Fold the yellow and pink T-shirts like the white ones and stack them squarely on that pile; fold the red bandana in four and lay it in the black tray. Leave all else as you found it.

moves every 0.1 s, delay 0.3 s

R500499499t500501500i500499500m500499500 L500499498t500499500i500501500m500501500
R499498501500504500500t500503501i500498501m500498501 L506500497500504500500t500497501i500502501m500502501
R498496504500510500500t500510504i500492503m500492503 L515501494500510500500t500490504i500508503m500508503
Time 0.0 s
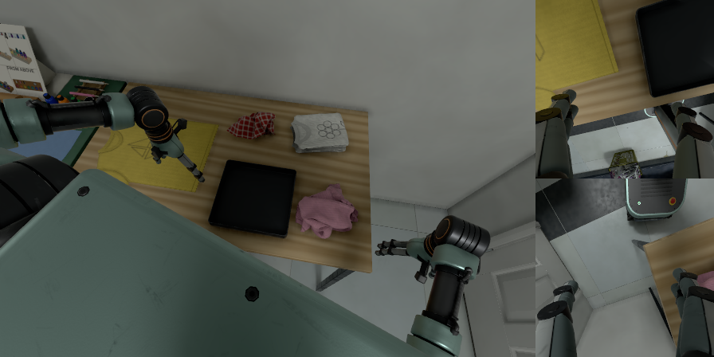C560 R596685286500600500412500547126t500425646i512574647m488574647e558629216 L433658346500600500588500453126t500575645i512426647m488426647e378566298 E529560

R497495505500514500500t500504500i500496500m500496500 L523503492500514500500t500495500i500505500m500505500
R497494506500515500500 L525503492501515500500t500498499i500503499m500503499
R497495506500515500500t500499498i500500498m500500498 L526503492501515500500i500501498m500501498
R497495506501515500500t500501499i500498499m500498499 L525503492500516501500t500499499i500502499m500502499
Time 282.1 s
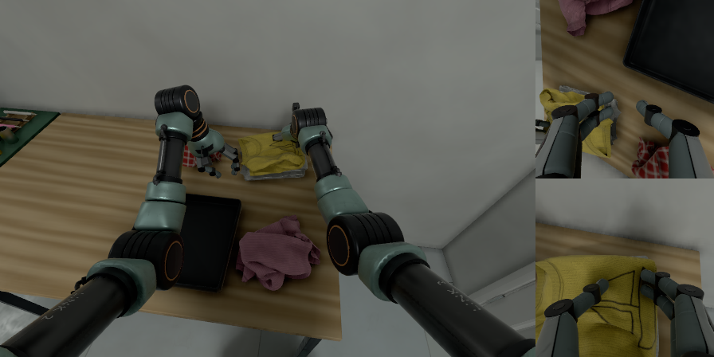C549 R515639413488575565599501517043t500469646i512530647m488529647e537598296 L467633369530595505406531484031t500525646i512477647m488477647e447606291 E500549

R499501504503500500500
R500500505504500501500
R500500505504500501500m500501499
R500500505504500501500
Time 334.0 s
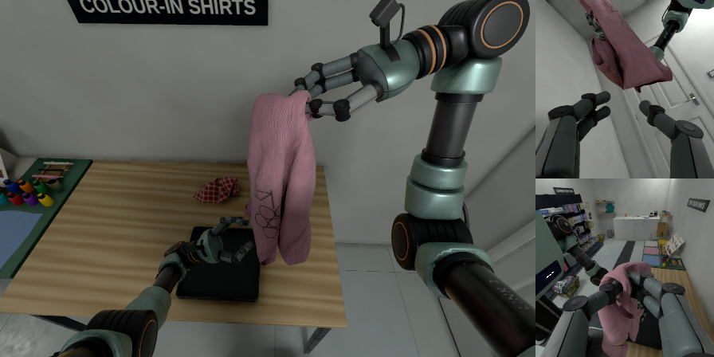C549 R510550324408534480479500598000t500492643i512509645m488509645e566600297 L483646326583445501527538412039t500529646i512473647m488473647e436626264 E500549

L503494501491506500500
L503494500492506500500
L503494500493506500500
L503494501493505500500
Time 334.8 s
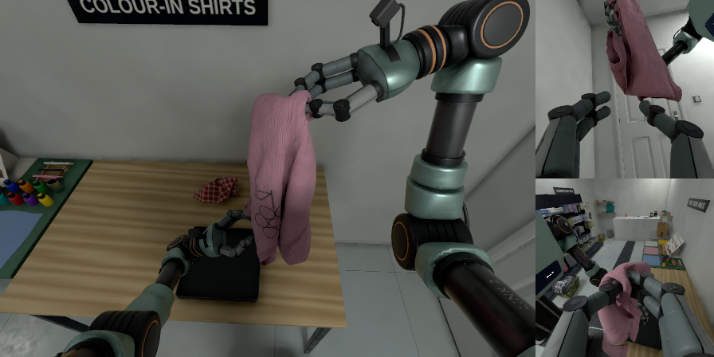C549 R510550324408534480479500598000t500492643i512509645m488509645e566600297 L485642328583445500510515402039t500529646i512473647m488473647e437627264 E500549

hold
L500498499500500500500
L500499499
hold
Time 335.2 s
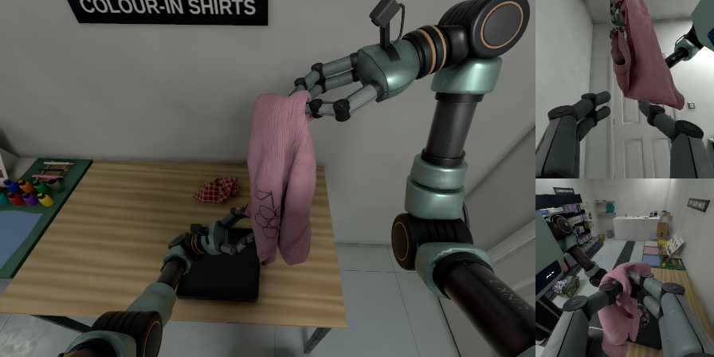C549 R510550324408534480479500598000t500492643i512509645m488509645e566600297 L486640329583444499504509400039t500529646i512473647m488473647e438627264 E500549

hold
hold
L501497499498502500500
L503494500496503500500
L504493500496503500500
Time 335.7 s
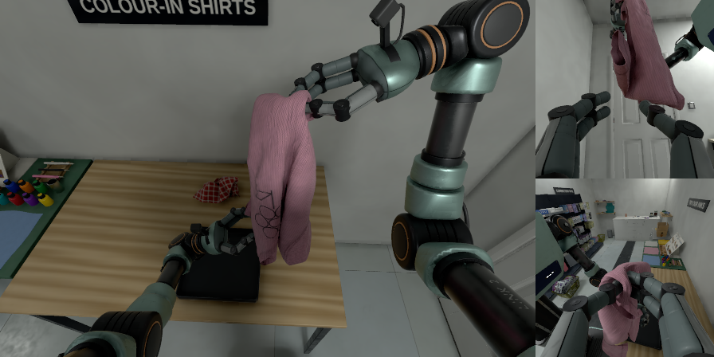C549 R510550324408534480479500598000t500492643i512509645m488509645e566600297 L486640329583444499504509400039t500529646i512473647m488473647e438627264 E500549

L504493499497503500500
L503494499497503500500
L503493499497502500500
L503494499498502500500
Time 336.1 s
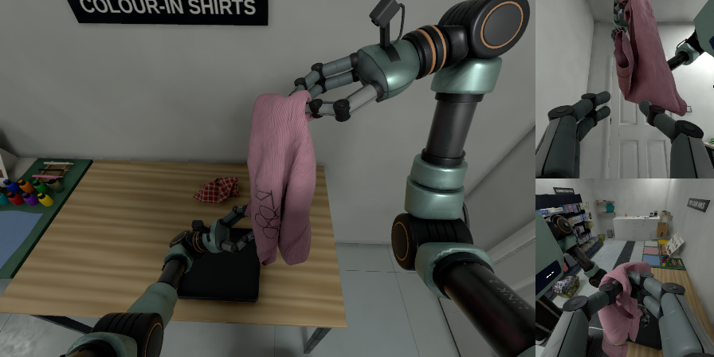C549 R510550324408534480479500598000t500492643i512509645m488509645e566600297 L487638329583444498501504400039t500529646i512473647m488473647e439627263 E500549

L503494499499502500500
L503493499499502500500
L503493499499501500500
L503493498499501500500
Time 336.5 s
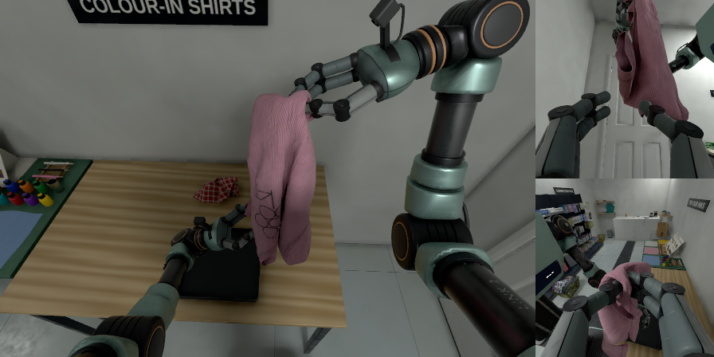C549 R510550324408534480479500598000t500492643i512509645m488509645e566600297 L489637329583444498498501400039t500529646i512473647m488473647e440627262 E500549

L503494498499501500500
L503494498
L503494499499501499500
L503493499
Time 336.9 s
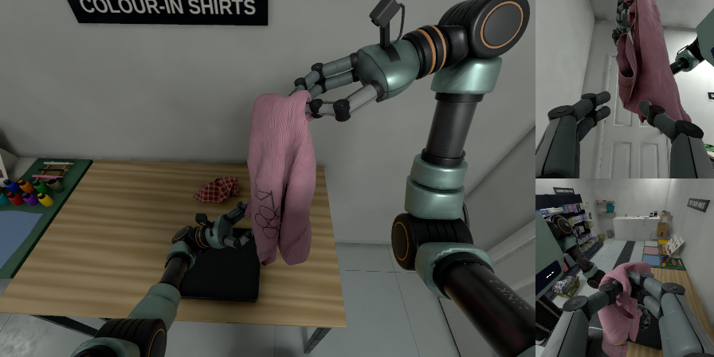C549 R510550324408534480479500598000t500492643i512509645m488509645e566600297 L490634329583444497495499400039t500529646i512473647m488473647e440628261 E500549

L503493499
L503494498
L503494498500500501500
L503493498
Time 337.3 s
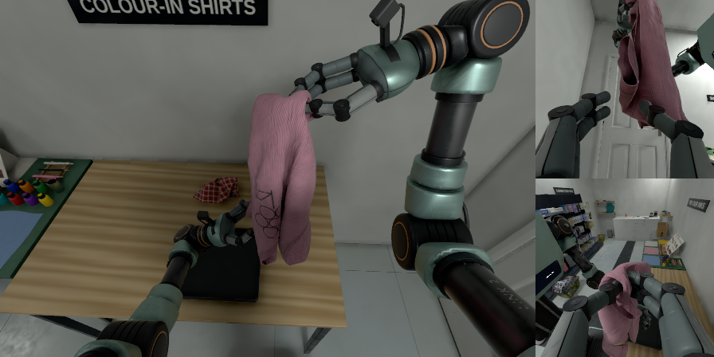C549 R510550324408534480479500598000t500492643i512509645m488509645e566600297 L491632329583444496494498400039t500529646i512473647m488473647e441628260 E500549

L503493498
L503494499
L503494499501499500500t500499500
L503493499
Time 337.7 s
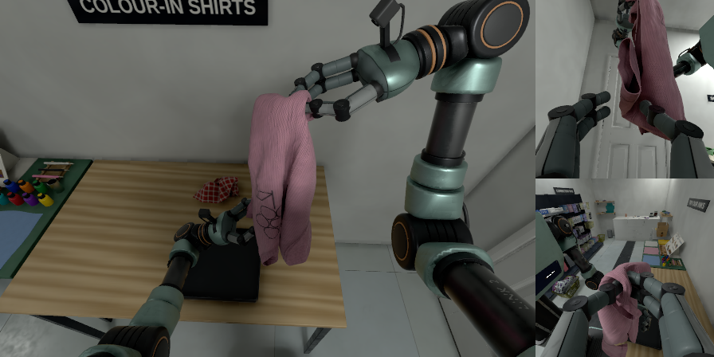C549 R510550324408534480479500598000t500492643i512509645m488509645e566600297 L493629329583445496494497400039t500529646i512473647m488473647e442629259 E500549

L503493498501499499500
L503493498501498499500
L503494498502498500500
hold
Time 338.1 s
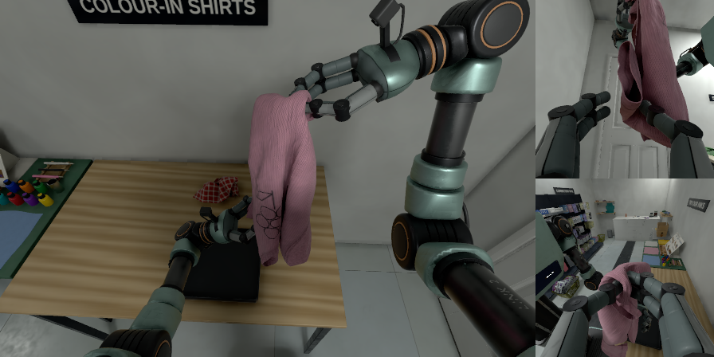C549 R510550324408534480479500598000t500492643i512509645m488509645e566600297 L494627329583445497495498400038t500528646i512473647m488473647e443629257 E500549

L500498499
hold
hold
hold
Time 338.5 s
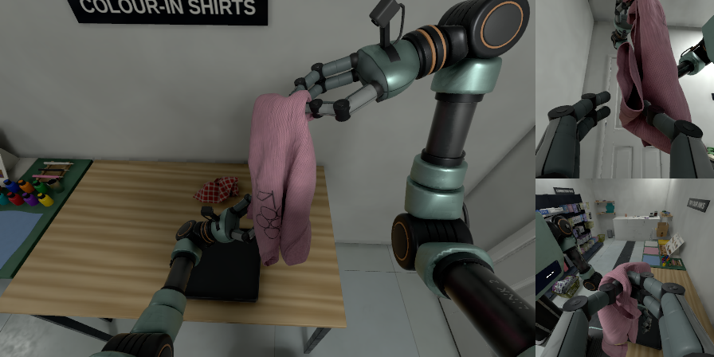C549 R510550324408534480479500598000t500492643i512509645m488509645e565600297 L495625329583444497497500400038t500528646i512473647m488473647e444630256 E500549

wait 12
Lt500498499i500502499m500502499
Lt500492498i500506499m500506499
Lt500497500i500502500m500502500
Lt500492498i500506499m500506499
Lt500501500i500500501m500500501
Lt500494499i500505499m500506499
Lt500502502i500501501m500501501
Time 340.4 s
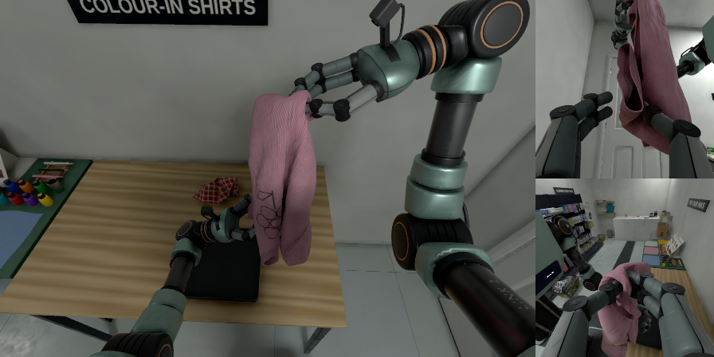C549 R510550324408534480479500598000t500492643i512509645m488509645e566600297 L495625329583444497497500400030t500523645i512476646m488476646e444630256 E500549

Lt500497500i500504499m500504499
Lt500500501i500502500m500501500
Lt500495499i500504499m500504499
Lt500498501i500502501m500502501
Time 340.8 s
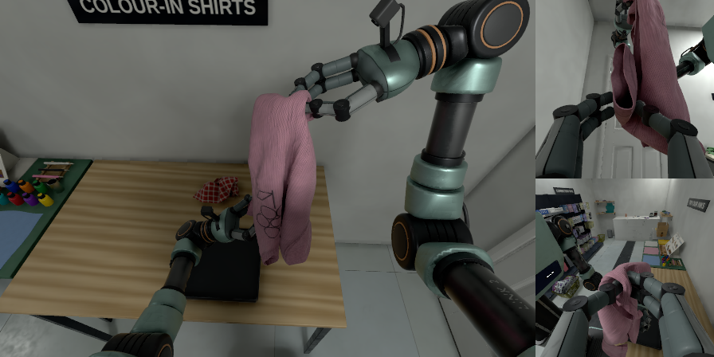C549 R510550324408534480479500598000t500492643i512509645m488509645e566600297 L495625329583444497497500400024t500521645i512480646m488480646e444630256 E500549

Lt500495498i500503499m500504499
Lt500487495i500510497m500510497
Lt500482492i500514495m500514495
Lt500481491i500516494m500516494
Lt500486493i500513495m500513495
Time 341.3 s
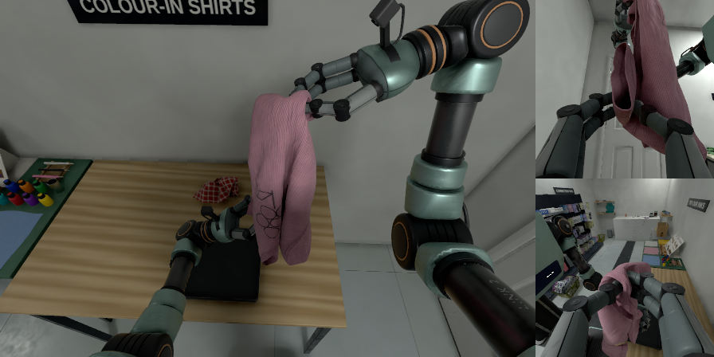C549 R510550324408534480479500598000t500492643i512509645m488509645e566600297 L495625329583444497497500400017t500517645i512483646m488483646e444630256 E500549

Lt500487493i500512495m500513495
Lt500486493i500512495
Li500512495m500513494
Li500513495m500514494
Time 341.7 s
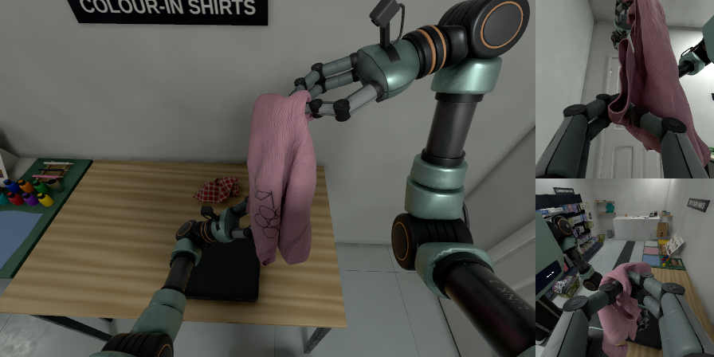C549 R510550324408534480479500598000t500492643i512509645m488509645e566600297 L495625329583444497497500400000t500504640i512493643m488492643e444630256 E500549

Lt500485492
Li500514494
Lt500484491m500515493
Lm500516493
Li500515493
